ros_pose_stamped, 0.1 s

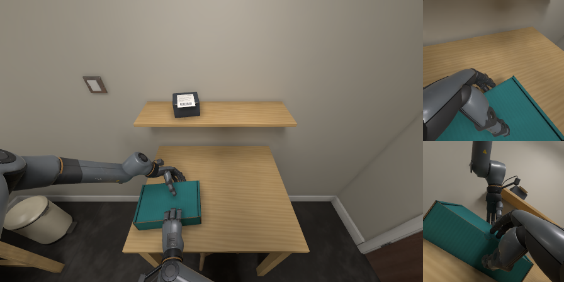R 389 160 851, 64 13 -76, 76 6 65, 49, tips 17 14 123, 27 80 124, 6 80 124, -16 80 121. L 539 154 877, -43 -51 -74, -90 18 40, 83, tips 17 3 124, 28 -97 125, 6 -97 124, -17 -96 121. Base. Head 0 42. Camera 134 0 1521, 74 0 -67, 0 -100 0
right_pose: {position: {x: 0.3889, y: 0.1602, z: 0.8512}, orientation: {x: 0.625, y: 0.699, z: 0.278, w: 0.209}}
right_gripper: {position: 0.0492}
right_thumb: {thumb_x: 0.0167, thumb_y: 0.0142, thumb_z: 0.1234}
right_index: {index_x: 0.0265, index_y: 0.0797, index_z: 0.1244}
right_middle: {middle_x: 0.0056, middle_y: 0.0801, middle_z: 0.1243}
right_ring: {ring_x: -0.0155, ring_y: 0.0796, ring_z: 0.1211}
left_pose: {position: {x: 0.5387, y: 0.1537, z: 0.8767}, orientation: {x: 0.640, y: -0.680, z: 0.042, w: 0.355}}
left_gripper: {position: 0.0832}
left_thumb: {thumb_x: 0.0169, thumb_y: 0.0030, thumb_z: 0.1239}
left_index: {index_x: 0.0281, index_y: -0.0966, index_z: 0.1249}
left_middle: {middle_x: 0.0056, middle_y: -0.0968, middle_z: 0.1244}
left_ring: {ring_x: -0.0170, ring_y: -0.0965, ring_z: 0.1213}
base: {forward: 0.0000, left: 0.0000, turn_left: 0.000}
head: {pan: 0.000, tilt: 0.734}

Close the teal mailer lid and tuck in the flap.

right_pose: {position: {x: 0.3880, y: 0.1598, z: 0.8541}, orientation: {x: 0.624, y: 0.699, z: 0.279, w: 0.210}}
right_gripper: {position: 0.0489}
right_thumb: {thumb_x: 0.0168, thumb_y: 0.0141, thumb_z: 0.1234}
right_index: {index_x: 0.0270, index_y: 0.0796, index_z: 0.1244}
right_middle: {middle_x: 0.0056, middle_y: 0.0786, middle_z: 0.1240}
right_ring: {ring_x: -0.0158, ring_y: 0.0799, ring_z: 0.1211}
left_pose: {position: {x: 0.5387, y: 0.1528, z: 0.8786}, orientation: {x: 0.639, y: -0.681, z: 0.040, w: 0.356}}
left_gripper: {position: 0.0813}
left_thumb: {thumb_x: 0.0166, thumb_y: 0.0029, thumb_z: 0.1235}
left_index: {index_x: 0.0281, index_y: -0.0952, index_z: 0.1249}
left_middle: {middle_x: 0.0056, middle_y: -0.0951, middle_z: 0.1240}
left_ring: {ring_x: -0.0170, ring_y: -0.0967, ring_z: 0.1213}
base: {forward: -0.0001, left: 0.0000, turn_left: 0.000}
head: {pan: -0.002, tilt: 0.733}
